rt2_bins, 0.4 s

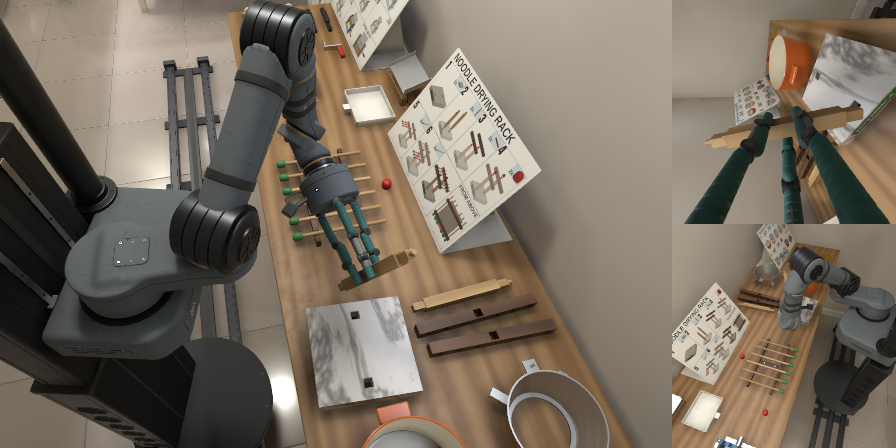R 451 72 194, 46 -80 -39, -77 -14 -62, 35. Base. Camera 384 -323 900, 1 58 -82, 100 4 3

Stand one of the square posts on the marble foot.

0 106 105 128 107 87 97 202 128 128 128
